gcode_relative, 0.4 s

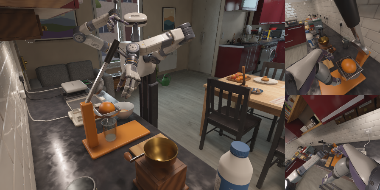R 310 110 529, 5 92 -38, 99 -9 -8, 96, tips 15 -12 123, 21 106 124, 4 106 125, -13 107 122, -28 104 102. L 619 419 240, 47 -18 -86, -40 -92 -3, 75, tips 15 -2 125, 24 -91 126, 7 -92 126, -10 -40 63, -22 -39 56. Base. Camera 1092 946 516, -70 -60 -39, -64 77 -3

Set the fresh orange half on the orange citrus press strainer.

T2 G91 G1 X-54.4 Y14.8 Z13.1 A0.0 B0.0 C0.0 S74.9
T2 M100 (ring) 0.0 -0.6 1.7
T2 M100 (little) 0.0 0.1 2.2
